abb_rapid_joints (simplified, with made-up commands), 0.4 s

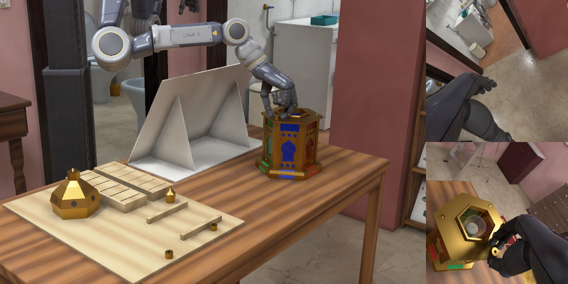R joints 83 27 -89 94 15 -58 20, 487 -308 175, 0 -1 -100, 99 -16 0, 16, tips 15 31 124, 24 62 126, 6 62 125, -10 39 64, -22 39 59. L joints 79 20 -11 119 9 -102 -3, 244 548 355, 0 0 -100, -50 -86 0, 96, tips 15 12 123, 21 -106 124, 4 -106 125, -13 -107 122, -28 -104 102. Torso joints 791. Base. Camera 283 -1621 553, 3 94 -33, 100 -3 1
T_ROB_R: MoveAbsJ [83.5,27.5,-89.0,93.7,15.4,-58.2,19.6], v10, fine, tool0;
T_ROB_R: g_MoveTo 16.4;
T_ROB_R: Set_thumb [14.6,30.9,124.2];
T_ROB_R: Set_index [23.9,62.3,125.8];
T_ROB_R: Set_middle [6.1,62.4,125.4];
T_ROB_R: Set_ring [-10.1,39.0,64.4];
T_ROB_R: Set_little [-21.7,39.2,59.3];
T_ROB_L: MoveAbsJ [79.2,20.2,-11.0,119.2,8.7,-102.1,-3.2], v10, fine, tool0;
T_ROB_L: g_MoveTo 96.0;
T_ROB_L: Set_thumb [15.1,12.0,123.1];
T_ROB_L: Set_index [21.1,-105.7,124.2];
T_ROB_L: Set_middle [4.0,-106.2,125.3];
T_ROB_L: Set_ring [-12.5,-106.9,121.5];
T_ROB_L: Set_little [-28.1,-104.4,102.2];
Set_torso [791.0];
Set_base [0.0,0.0,0.0];

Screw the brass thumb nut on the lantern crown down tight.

T_ROB_R: MoveAbsJ [83.3,27.5,-88.9,93.6,15.3,-58.3,19.7], v10, fine, tool0;
T_ROB_R: g_MoveTo 8.4;
T_ROB_R: Set_thumb [14.6,34.9,124.2];
T_ROB_R: Set_index [23.9,56.3,125.8];
T_ROB_R: Set_middle [6.1,57.9,125.4];
T_ROB_R: Set_ring [-10.1,40.4,65.7];
T_ROB_R: Set_little [-21.5,39.2,59.6];
Set_base [0.1,0.0,0.0];
